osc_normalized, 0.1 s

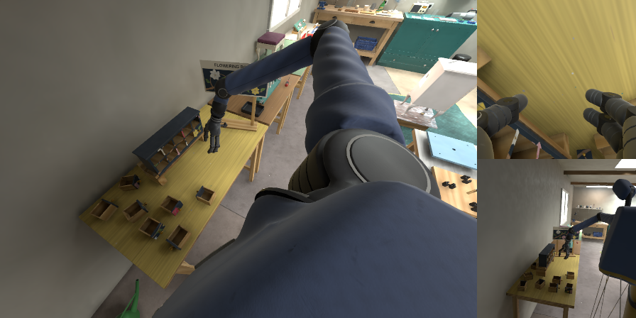R 707 -389 138, 12 34 -93, -95 30 -2, 83, tips 0 -54 176, 15 52 178, -15 52 178. Base. Camera 110 -61 866, 43 -42 -80, -70 -71 0

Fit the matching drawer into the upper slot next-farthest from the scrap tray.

[-0.071, 0.074, -0.004, -0.008, -0.010, 0.260, -0.09, 0.000, 0.000, 0.000, 0.000, 0.000, 0.000, 0.000, 0.000, 0.000, 0.000, 0.000, 0.000]
